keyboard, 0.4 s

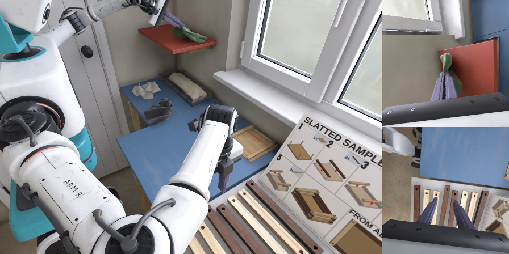R 61 538 363, 0 100 -1, 85 0 53, 50. L -48 287 1123, 70 57 43, -48 82 -30, 4. Base. Camera 1452, 0 63 77, 100 1 0

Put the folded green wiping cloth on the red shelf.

L> a16 f19 s10 i1 l2 x2
